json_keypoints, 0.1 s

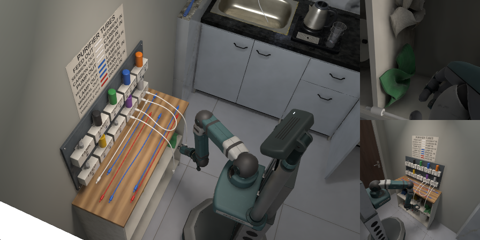R 434 -302 576, 15 -78 -61, 99 17 3, 9, tips 18 30 106, 18 65 108, 6 43 74. Base. Camera 115 889 2517, 18 -57 -80, -92 -38 6
{"arm": {"points": [415.3, -208.5, 649.2, 419.1, -304.6, 575.9, 448.0, -299.7, 576.8], "thumb": [17.6, 29.7, 106.3], "index": [18.0, 64.7, 107.6], "middle": [6.3, 43.4, 74.3]}, "base": [0.0, 0.0, 0.000]}

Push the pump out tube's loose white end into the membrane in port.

{"arm": {"points": [421.9, -201.6, 597.2, 431.7, -304.5, 534.4, 460.4, -297.7, 534.6], "thumb": [17.7, 29.4, 106.7], "index": [17.9, 64.0, 107.8], "middle": [6.3, 43.5, 73.5]}, "base": [0.2, 0.0, 0.001]}
